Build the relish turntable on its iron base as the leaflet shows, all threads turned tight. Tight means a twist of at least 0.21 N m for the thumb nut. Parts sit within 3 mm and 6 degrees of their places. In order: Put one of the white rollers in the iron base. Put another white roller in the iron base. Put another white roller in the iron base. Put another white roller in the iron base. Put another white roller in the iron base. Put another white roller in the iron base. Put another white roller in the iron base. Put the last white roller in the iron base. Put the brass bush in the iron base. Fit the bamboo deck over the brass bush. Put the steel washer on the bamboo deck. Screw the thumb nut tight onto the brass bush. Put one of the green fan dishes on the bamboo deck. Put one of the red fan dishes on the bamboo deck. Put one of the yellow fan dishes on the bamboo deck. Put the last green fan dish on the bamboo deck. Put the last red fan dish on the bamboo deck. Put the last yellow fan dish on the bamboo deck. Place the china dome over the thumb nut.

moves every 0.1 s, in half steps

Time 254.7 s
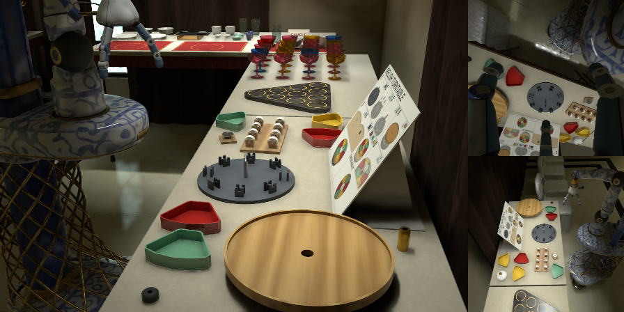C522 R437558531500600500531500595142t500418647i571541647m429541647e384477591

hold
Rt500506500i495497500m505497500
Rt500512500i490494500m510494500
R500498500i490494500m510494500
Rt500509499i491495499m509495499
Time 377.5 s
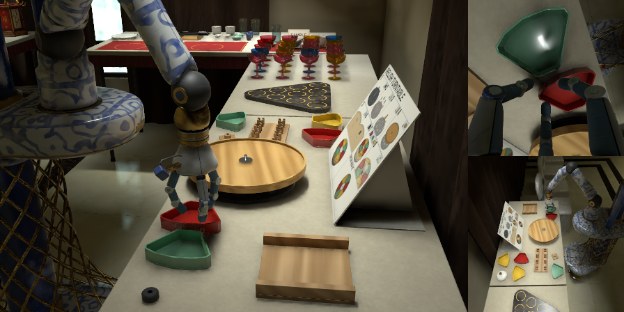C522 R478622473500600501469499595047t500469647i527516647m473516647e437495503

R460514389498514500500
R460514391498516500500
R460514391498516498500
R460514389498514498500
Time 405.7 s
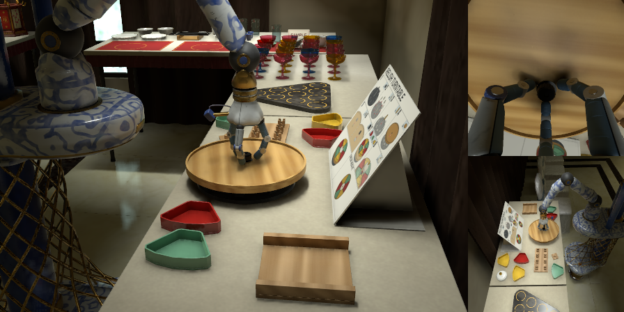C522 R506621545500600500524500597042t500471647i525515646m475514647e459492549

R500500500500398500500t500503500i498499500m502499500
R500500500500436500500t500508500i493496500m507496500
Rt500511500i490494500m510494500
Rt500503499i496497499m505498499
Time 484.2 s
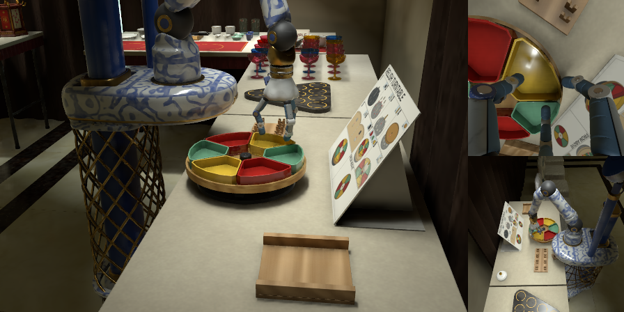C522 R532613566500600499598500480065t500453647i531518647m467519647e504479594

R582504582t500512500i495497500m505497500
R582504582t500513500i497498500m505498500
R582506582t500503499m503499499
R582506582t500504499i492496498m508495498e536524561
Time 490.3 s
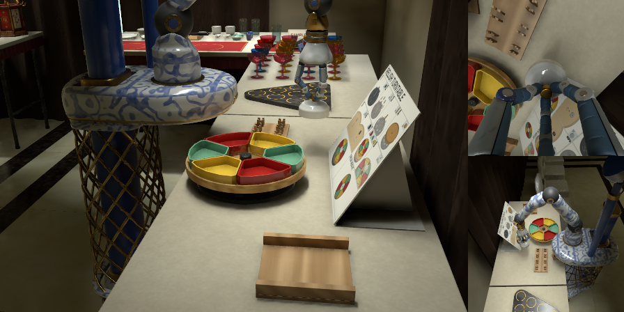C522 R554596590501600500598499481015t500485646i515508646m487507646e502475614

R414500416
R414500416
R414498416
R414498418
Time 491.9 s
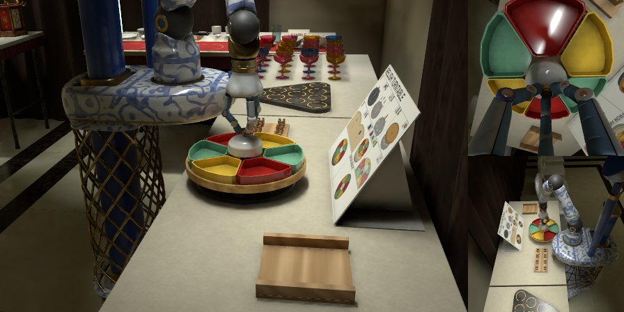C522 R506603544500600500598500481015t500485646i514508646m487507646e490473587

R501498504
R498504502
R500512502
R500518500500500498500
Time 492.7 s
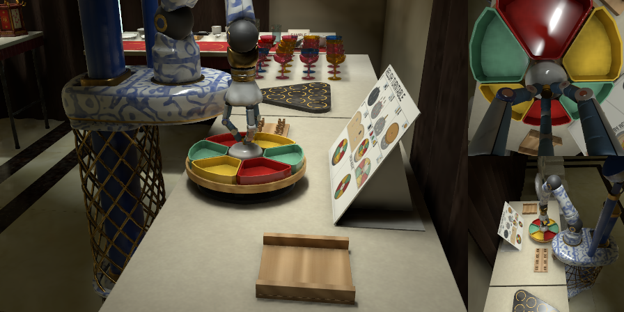C522 R506610545501600499598499481015t500485646i514508646m487507646e492476583

R500512500t500508497i487493493m511496495
R500506500t500503499i495498498m504499498
Rt500499500i501500500m499500500
Rt500499500i501501500m499501500
Rt500498500i502501500m499501500
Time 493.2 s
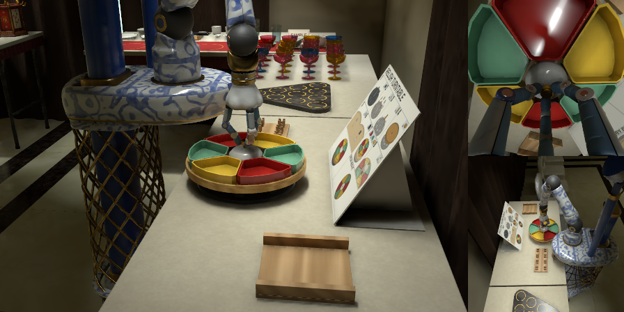C522 R506611545501600499598499481019t500483646i516509646m485508646e493477582

Rt500498500i502501500m498501500
Rt500494500i505503500m495503500
Rt500493500i505503500m494504500
hold
hold
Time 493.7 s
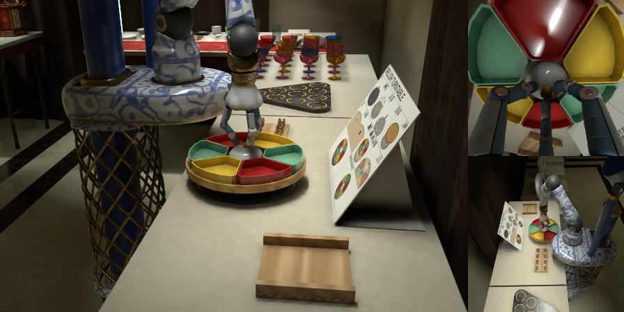C522 R506611545501600499598499481030t500478646i520512646m481511646e493477582

hold
Rt500499500
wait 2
R500482500
R498462500t500496500i503502500m497502500
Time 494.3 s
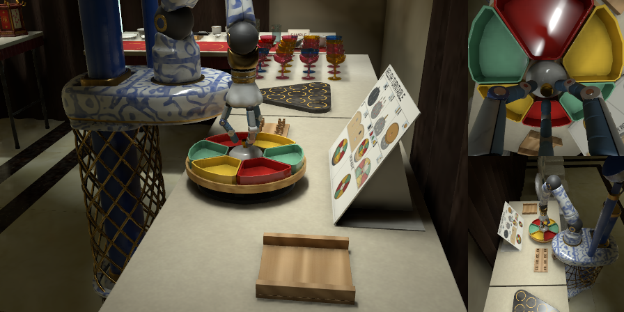C522 R506609545501600499598499481034t500475646i522512646m479513646e492476583

R494442503500496500500t500490500i508505500m492505500
R491428507500488500500t500486500i512507500m487507500
R484420515500476500500t500483500i515509500m485509500
R477418522500468502500
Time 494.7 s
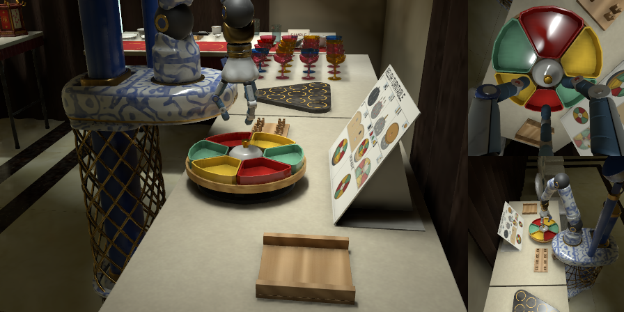C522 R503593547502600499600498493065t500459646i534520647m466520646e482468593

R470418525503462504500m493504500
R470418525502460502500
R471424523500462502500
R473432522500466502500
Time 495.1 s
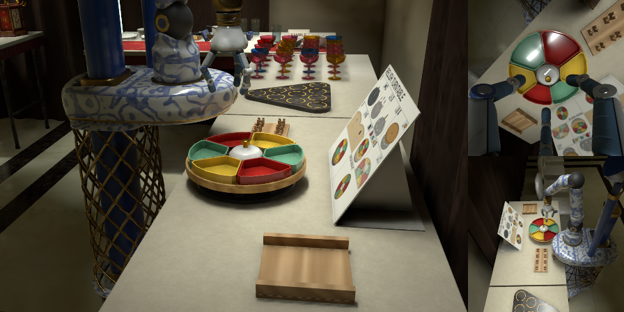C522 R497578552501600499598499518074t500455646i539523646m461523646e464462606

R480448517502474502500
R488464512503482504500
R495482505500490502500
hold
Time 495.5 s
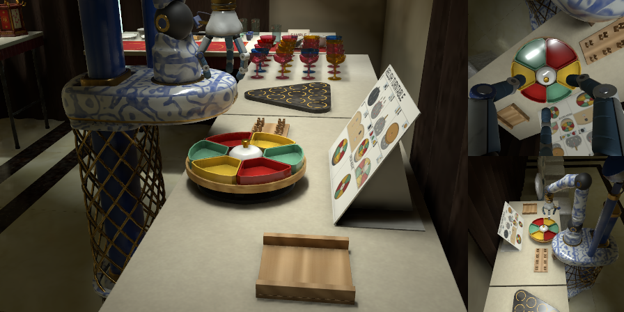C522 R494569555500600500595500532074t500455646i539523646m461523646e456462611

hold
hold
hold
hold
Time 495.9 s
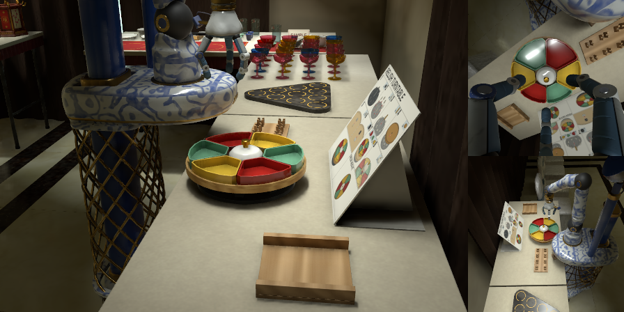C522 R494569555500600500595500532074t500455646i539523646m461523646e456462611

hold
hold
hold
hold
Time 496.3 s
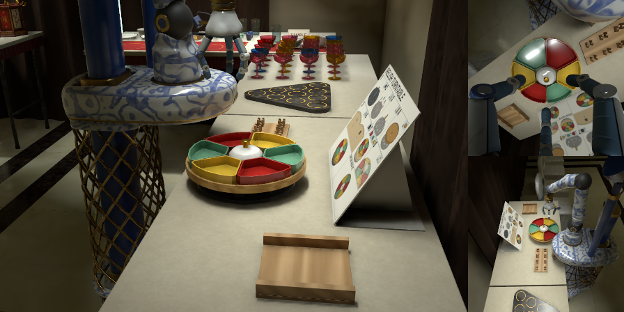C522 R494569555500600500595500532074t500455646i539523646m461523646e456462611

done
